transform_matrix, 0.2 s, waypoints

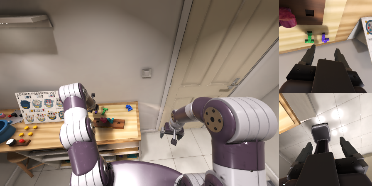R 318 -146 1056, 0 0 -100, 0 -100 0, 94. L 524 485 977, 41 35 -84, -7 93 36, 66. Base. Camera 25 11 1688, 72 9 -69, 12 -99 0
right matrix: 1.000 0.000 -0.002 0.318 0.000 -1.000 0.000 -0.146 -0.002 0.000 -1.000 1.056; gripper: 0.094
left matrix: -0.908 -0.070 0.413 0.524 0.089 0.931 0.354 0.485 -0.410 0.358 -0.839 0.977; gripper: 0.066
base: 0.000 0.000 0.000

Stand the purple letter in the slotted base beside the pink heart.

right matrix: 1.000 0.000 -0.001 0.318 0.000 -1.000 0.000 -0.145 -0.001 0.000 -1.000 1.057
left matrix: -0.874 -0.140 0.466 0.554 -0.037 0.974 0.223 0.506 -0.485 0.178 -0.856 0.951
